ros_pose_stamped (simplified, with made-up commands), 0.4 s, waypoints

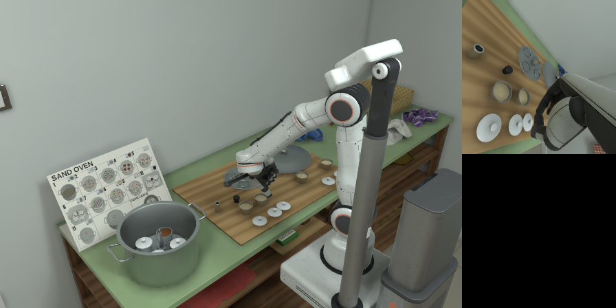R 469 -41 112, -24 -37 -90, 84 -54 0, 0, tips 24 57 155, 26 75 158, 9 62 105, -14 57 93, -31 55 85. Base. Camera -505 925 1110, 67 -54 -51, -64 -77 -2
pose: {position: {x: 0.4694, y: -0.0412, z: 0.1117}, orientation: {x: 0.856, y: 0.464, z: -0.200, w: 0.111}}
gripper: {position: 0.0000}
thumb: {thumb_x: 0.0243, thumb_y: 0.0566, thumb_z: 0.1551}
index: {index_x: 0.0263, index_y: 0.0754, index_z: 0.1575}
middle: {middle_x: 0.0093, middle_y: 0.0618, middle_z: 0.1053}
ring: {ring_x: -0.0140, ring_y: 0.0572, ring_z: 0.0934}
little: {little_x: -0.0305, little_y: 0.0552, little_z: 0.0845}
base: {forward: 0.0000, left: 0.0000, turn_left: 0.000}

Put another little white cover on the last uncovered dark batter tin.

pose: {position: {x: 0.4626, y: -0.0625, z: 0.0989}, orientation: {x: 0.873, y: 0.430, z: -0.205, w: 0.103}}
gripper: {position: 0.0029}
thumb: {thumb_x: 0.0245, thumb_y: 0.0461, thumb_z: 0.1552}
index: {index_x: 0.0251, index_y: 0.0860, index_z: 0.1567}
middle: {middle_x: 0.0083, middle_y: 0.0618, middle_z: 0.1043}
ring: {ring_x: -0.0144, ring_y: 0.0572, ring_z: 0.0934}
little: {little_x: -0.0295, little_y: 0.0552, little_z: 0.0835}
base: {forward: -0.0002, left: 0.0000, turn_left: 0.000}
